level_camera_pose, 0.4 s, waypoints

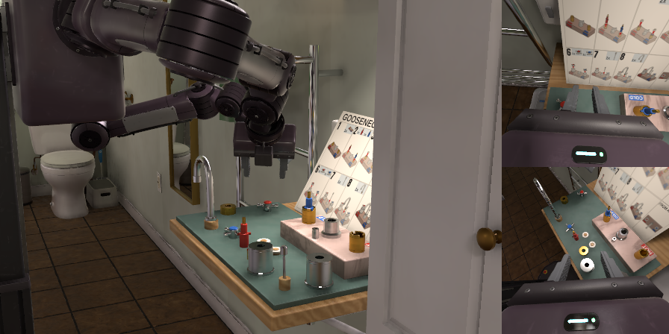R 25 294 1193, 1 75 66, 100 4 -7, 58. L 80 351 1568, 61 74 27, 40 0 -92, 25. Base. Camera 522, 0 23 97, 100 1 0
R506573548501575566600504493058 L520588642561574527540500408025 B500500500

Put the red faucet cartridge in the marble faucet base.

R500591570487576564598501518045 L515588660561575525537501407025
